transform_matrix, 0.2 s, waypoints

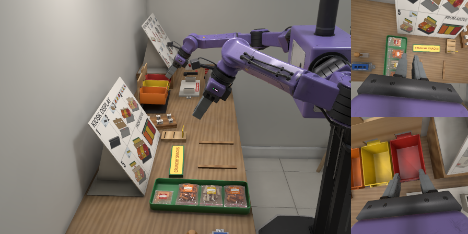R 659 -520 119, 60 2 -80, 3 -100 0, 49. L 469 288 274, 50 -5 -87, -9 -100 0, 18. Base. Camera 430 1259 725, 10 -90 -43, -99 -10 -3
right matrix: 0.799 0.032 0.600 0.659 0.025 -0.999 0.021 -0.520 0.600 -0.002 -0.800 0.119; gripper: 0.049
left matrix: 0.863 -0.089 0.498 0.469 -0.076 -0.996 -0.046 0.288 0.500 0.002 -0.866 0.274; gripper: 0.018
base: 0.000 0.000 0.000

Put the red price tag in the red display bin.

right matrix: 0.800 0.033 0.600 0.660 0.024 -0.999 0.022 -0.520 0.600 -0.003 -0.800 0.118; gripper: 0.059
left matrix: 0.863 -0.089 0.498 0.470 -0.076 -0.996 -0.046 0.288 0.500 0.002 -0.866 0.274
